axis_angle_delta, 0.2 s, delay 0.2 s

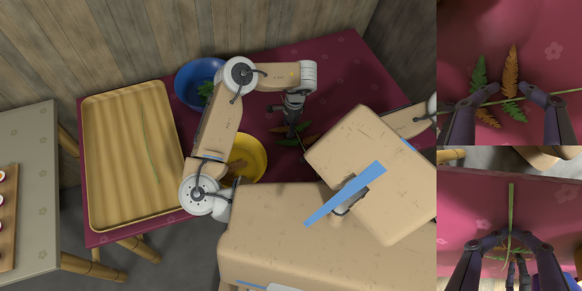R 339 7 17, 35 23 -91, -54 84 0, 0, tips 0 -7 146, 0 9 146. L 436 94 21, -2 -1 -100, 95 30 -2, 31, tips 0 24 146, 0 -24 147. Base. Camera -167 151 949, 46 16 -88, 23 -97 -6

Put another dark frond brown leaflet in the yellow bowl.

right gripper: 0.0; thumb: 0.0 0.7 -0.3; index: 0.0 -1.1 -0.5
left position: 0.2 0.2 0.0; gripper: 3.0; thumb: 0.0 -0.1 0.0; index: 0.0 0.0 0.0
base: 0.0 0.0 0.0
